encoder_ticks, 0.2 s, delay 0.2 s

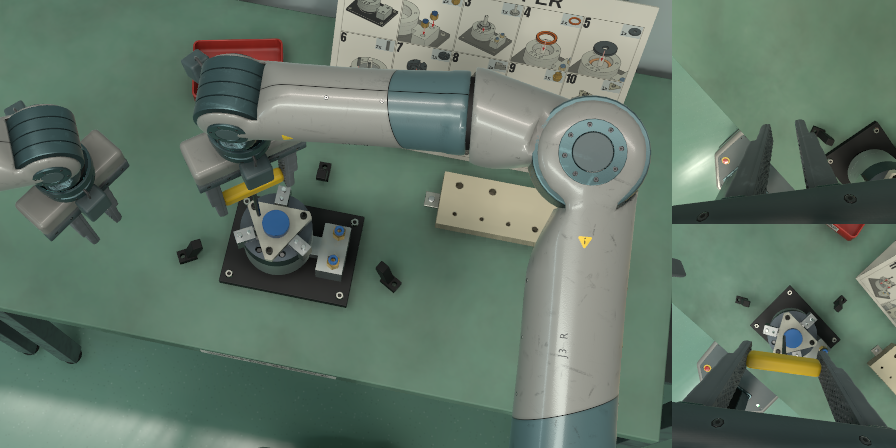R joints 110 4 -97 96 -72 83 57, 514 103 246, 1 0 -100, 54 -84 0, 79. L joints 106 60 -105 128 95 -84 -58, 474 306 159, 0 0 -100, 83 -56 0, 29. Torso joints 679. Base. Camera 119 -40 1328, 32 3 -95, 13 -99 1
3299,2093,949,3143,1234,2989,2698,79,3252,2734,852,3501,3128,1089,1388,29,679,0,0,2048

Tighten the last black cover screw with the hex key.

3281,2119,949,3243,1208,2968,2673,69,3252,2734,851,3500,3128,1089,1386,29,679,0,0,2048
